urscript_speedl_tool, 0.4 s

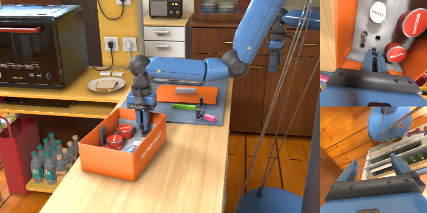R 504 587 1689, 0 100 0, -43 0 -90, 94. L -79 639 1233, 0 100 0, -97 0 24, 13. Base. Camera 707, -1 42 91, 100 3 0

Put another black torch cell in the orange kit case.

speedl(in_tool([0.000, 0.000, 0.000, 0.00, 0.00, 0.00]), a=5) # right
rq_move(0) # right
speedl(in_tool([-0.003, 0.001, 0.018, 0.03, -0.02, 0.00]), a=5) # left
rq_move(235) # left
set_base([0.000, 0.000, 0.000])
